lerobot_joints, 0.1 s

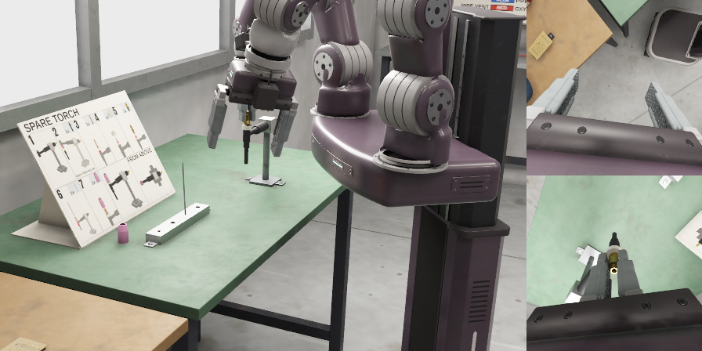R joints 66 20 17 113 0 31 16, 199 -504 998, -1 0 -100, 99 14 0, 15. L joints 22 8 -7 128 22 48 54, 370 248 1137, 17 -23 -96, -98 -3 -17, 94. Torso joints 759. Base. Camera 617 1361 1445, -23 -92 -30, -97 23 3
{"right_j1.pos": 66.1, "right_j2.pos": 20.1, "right_j3.pos": 16.8, "right_j4.pos": 112.5, "right_j5.pos": -0.4, "right_j6.pos": 30.9, "right_j7.pos": 16.0, "right_grip.pos": 16, "left_j1.pos": 22.3, "left_j2.pos": 8.3, "left_j3.pos": -6.7, "left_j4.pos": 128.0, "left_j5.pos": 22.0, "left_j6.pos": 48.1, "left_j7.pos": 53.7, "left_grip.pos": 100, "t1.pos": 758.7, "forward.pos": 0.0, "left.pos": 0.0, "turn_left.pos": 0.0}

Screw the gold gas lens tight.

{"right_j1.pos": 66.4, "right_j2.pos": 20.0, "right_j3.pos": 17.3, "right_j4.pos": 112.2, "right_j5.pos": 0.0, "right_j6.pos": 30.7, "right_j7.pos": 44.4, "right_grip.pos": 11, "left_j1.pos": 22.2, "left_j2.pos": 8.3, "left_j3.pos": -6.7, "left_j4.pos": 128.0, "left_j5.pos": 21.9, "left_j6.pos": 48.1, "left_j7.pos": 53.8, "left_grip.pos": 100, "t1.pos": 758.6, "forward.pos": 0.1, "left.pos": -0.1, "turn_left.pos": 0.0}
